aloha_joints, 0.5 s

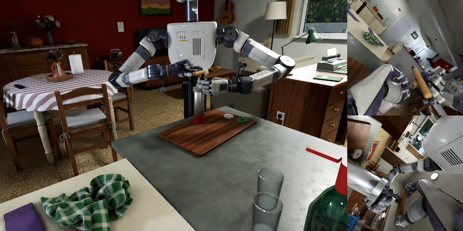R joints 34 39 -52 122 127 -36 -154, 392 61 279, 49 87 3, -87 49 8, 73, tips 14 3 126, 23 103 125, 6 78 125, -10 43 56, -22 42 51. L joints 25 60 -50 116 155 -34 -10, 398 76 230, -45 -90 0, -90 45 0, 3, tips 14 -36 124, 21 -54 125, 7 -54 126, -10 -43 56, -22 -42 51. Torso joints 717. Base. Camera 1546 171 519, -91 -19 -37, -19 98 -4
[0.441, 1.055, -0.869, 2.018, 2.714, -0.592, -0.180, 0.04, 0.014, -0.036, 0.124, 0.021, -0.054, 0.125, 0.007, -0.054, 0.126, -0.010, -0.043, 0.056, -0.022, -0.042, 0.051, 0.597, 0.689, -0.901, 2.138, 2.209, -0.636, -2.687, 0.76, 0.014, 0.003, 0.126, 0.023, 0.103, 0.125, 0.006, 0.078, 0.125, -0.010, 0.043, 0.056, -0.022, 0.042, 0.051, 0.717, 0.000, 0.000, 0.000]

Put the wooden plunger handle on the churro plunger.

[0.440, 1.055, -0.869, 2.018, 2.714, -0.592, -0.180, 0.00, 0.017, -0.059, 0.115, 0.020, -0.035, 0.117, 0.006, -0.047, 0.122, -0.010, -0.043, 0.056, -0.021, -0.041, 0.051, 0.599, 0.690, -0.902, 2.139, 2.208, -0.635, -2.684, 0.85, 0.014, -0.004, 0.125, 0.024, 0.105, 0.125, 0.005, 0.085, 0.125, -0.010, 0.042, 0.056, -0.022, 0.042, 0.051, 0.717, 0.000, 0.000, 0.000]
